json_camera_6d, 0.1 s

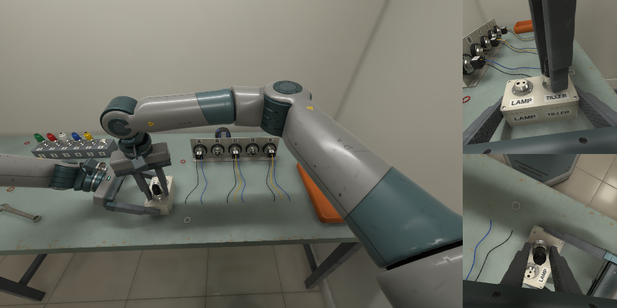R -224 118 548, 0 75 66, -95 21 -25, 37. L -236 133 597, 88 30 37, 9 66 -74, 120. Base. Head -5 41. Camera 1324, 0 -75 -66
{"right": {"position": [-0.224, 0.118, 0.548], "rotation": [0.325, 0.626, -0.709, -0.946, 0.213, -0.246], "gripper": 0.037}, "left": {"position": [-0.236, 0.133, 0.597], "rotation": [0.468, -0.687, -0.556, 0.092, 0.663, -0.743], "gripper": 0.120}, "base": [0.000, 0.000, 0.000], "head": [-0.086, 0.720]}

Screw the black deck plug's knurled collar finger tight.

{"right": {"position": [-0.224, 0.118, 0.548], "rotation": [0.342, 0.621, -0.705, -0.940, 0.225, -0.257], "gripper": 0.000}, "left": {"position": [-0.236, 0.133, 0.597], "rotation": [0.467, -0.688, -0.555, 0.092, 0.662, -0.744], "gripper": 0.110}, "base": [0.000, 0.000, 0.000], "head": [-0.085, 0.720]}
